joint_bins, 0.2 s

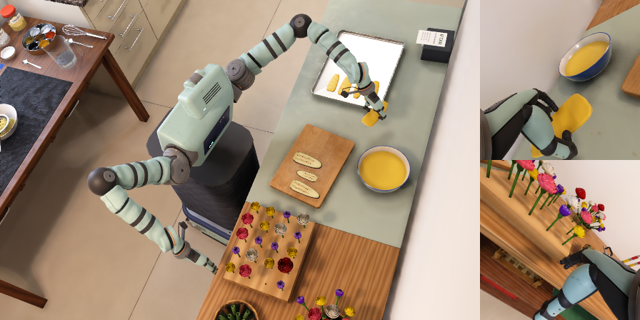R joints 43 147 -68 137 -59 10 172, 338 -451 58, -5 1 -100, 100 0 -5, 81, tips 13 -10 103, 18 89 104, 3 90 105. L joints 114 86 -110 90 114 -43 21, 623 371 78, 0 0 -100, -97 25 0, 26, tips 13 -14 90, 13 -66 91, 5 -37 54. Torso joints 152. Base. Camera 962 -657 1672, -39 33 -86, 84 51 -18

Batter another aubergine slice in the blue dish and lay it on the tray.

128 128 128 128 128 128 128 255 128 128 128 128 128 128 128 128 128 125 153 129 137 124 127 127 33 128 128 128 128 128 128 128 128 128 128 128 128 128
